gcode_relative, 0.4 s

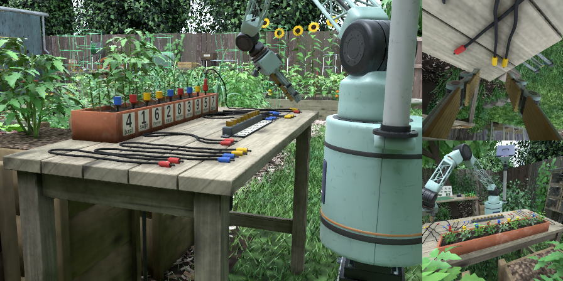R 380 -803 70, -56 -36 -75, 52 -85 2, 58. Camera 20 1204 228, 35 -92 -18, -93 -36 1

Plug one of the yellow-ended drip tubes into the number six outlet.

G91 G1 X0.1 Y-0.3 Z-5.2 A-0.5 B2.3 C1.0 S58.2
